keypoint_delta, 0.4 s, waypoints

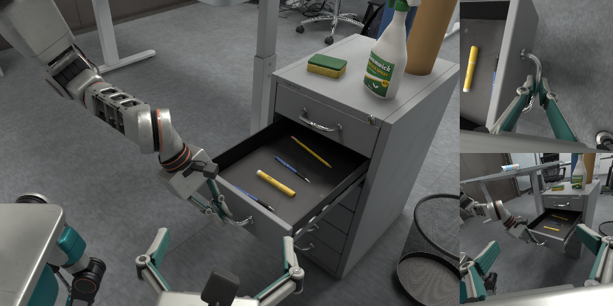R -3 382 309, 12 22 97, 99 -4 -11, 144. L -13 636 581, 48 88 -1, -66 35 -66, 12. Camera 670, 1 62 79, 100 -1 0

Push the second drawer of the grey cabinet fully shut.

R500501500500499500500499500 L611512611541477539524477521
